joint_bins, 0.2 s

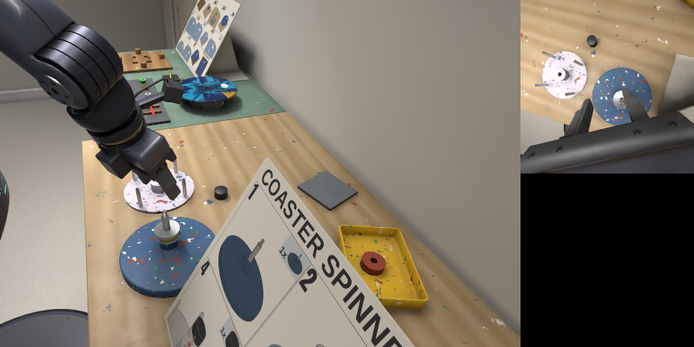R joints 26 25 108 29 40 -79, 444 -113 148, 30 20 -93, 53 -85 -1, 51. Torso joints 547. Base. Camera 408 -563 496, 34 72 -60, 92 -39 6

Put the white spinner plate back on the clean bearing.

95 129 130 94 121 202 119 128 128 128 128
